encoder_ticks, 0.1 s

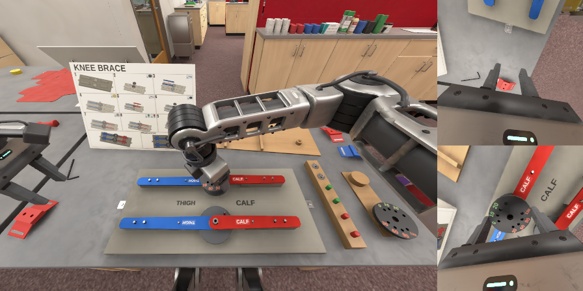R joints 87 6 -94 109 -101 99 152, 338 13 72, 17 -18 -97, -76 -65 -1, 84. L joints 117 97 -103 137 -82 102 -48, 260 350 151, 0 0 -100, -100 -1 0, 40. Torso joints 337. Base. Head 0 47. Camera 120 0 430, 68 0 -73, 0 -100 0
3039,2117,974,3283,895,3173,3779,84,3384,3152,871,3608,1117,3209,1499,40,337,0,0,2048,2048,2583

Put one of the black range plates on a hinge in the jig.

3036,2114,968,3278,893,3175,3783,74,3384,3152,871,3608,1116,3209,1499,40,337,0,0,2048,2048,2582
